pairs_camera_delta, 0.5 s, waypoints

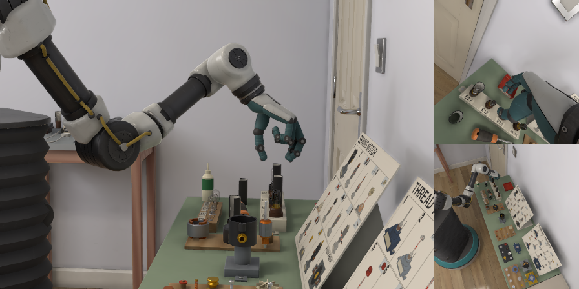R 128 22 1370, -1 99 15, 100 0 6, 41, tips 15 19 124, 24 74 126, 6 76 125, -10 40 66, -21 39 59. Base. Camera 357, 1 -99 -15

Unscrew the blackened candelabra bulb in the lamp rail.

position x=-1 y=+6 z=+2 rotation rx=+0.0 ry=+24.4 rz=+3.9 grip=-19 thumb thumb_x=+0 thumb_y=+9 thumb_z=-1 index index_x=+0 index_y=-9 index_z=+0 middle middle_x=+0 middle_y=-11 middle_z=+0 ring ring_x=+0 ring_y=+0 ring_z=+0 little little_x=+0 little_y=+0 little_z=+0 | base forward=+0 left=+0 turn_left=+0.0
